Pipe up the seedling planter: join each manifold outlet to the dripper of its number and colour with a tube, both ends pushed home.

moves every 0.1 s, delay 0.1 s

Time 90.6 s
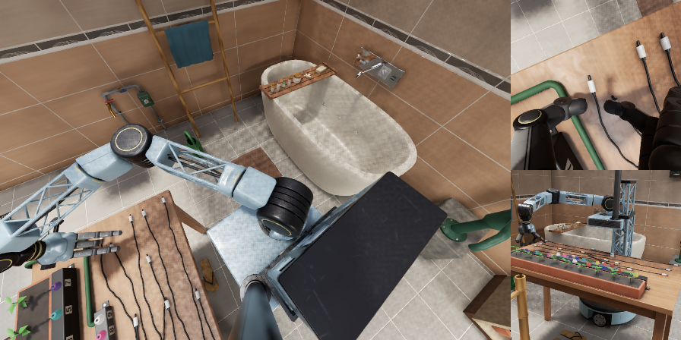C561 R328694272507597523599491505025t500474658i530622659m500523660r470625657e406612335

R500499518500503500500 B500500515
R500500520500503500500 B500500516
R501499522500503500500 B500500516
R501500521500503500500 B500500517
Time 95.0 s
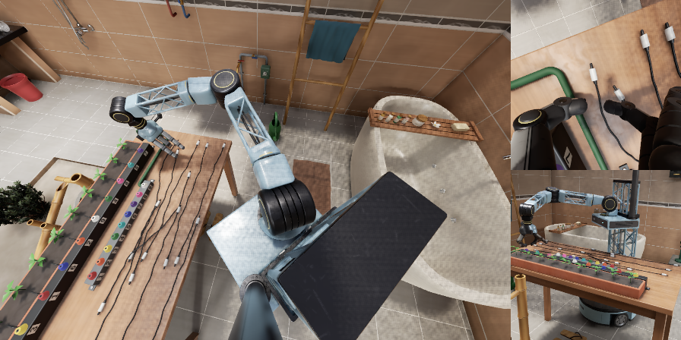C561 R373694404520597513579491439025t500474658i530622659m500523660r470625657e473609402

R524500527500505500500e521499508 B500500526
R524500527501506500500e520498507 B500500525
R525500526501506500500e521499507 B500500525
R525500525500505500500e522500507 B500500525
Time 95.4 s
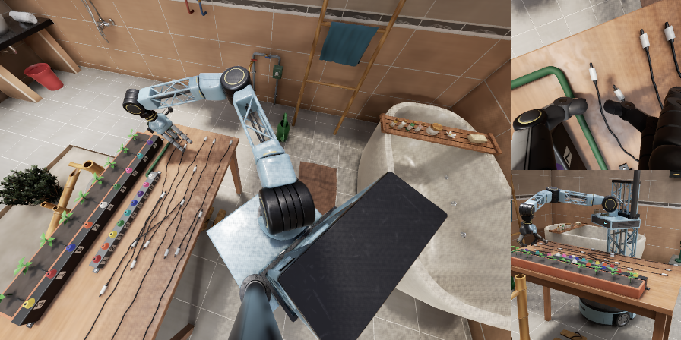C561 R383694415521597511574492433025t500474658i530622659m500523660r470625657e483608406

R525500524500504500500e521499506 B500500524
R526500524500505499500e521499505 B500500524
R526500523500505499500e521500505 B500500524
R525499522500505500500e521500505 B500500524
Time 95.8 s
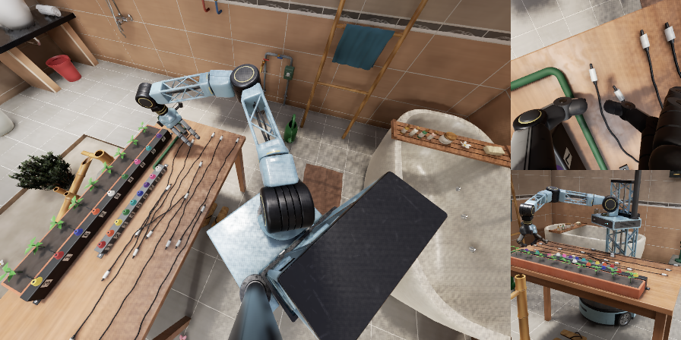C561 R394694426522597510569492428025t500474658i530622659m500523660r470625657e492608408

R525500521500505500500e521499504 B500500523
R525500521500505500500e521498503 B500500522
R526500521500504500500e521498503 B500500522
R525499519500504500500e520500503 B500500521
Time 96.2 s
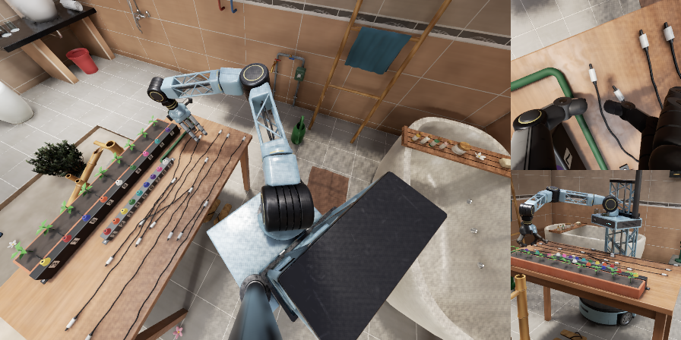C561 R404694435523597508564491423025t500474658i530622659m500523660r470625657e501607410

R525499518500504500500e521498502 B500500521
R525500518500504500500e520499502 B500500521
R524500517500504500500e517500502 B500500521
R523500516500504500500e518498501 B500500520
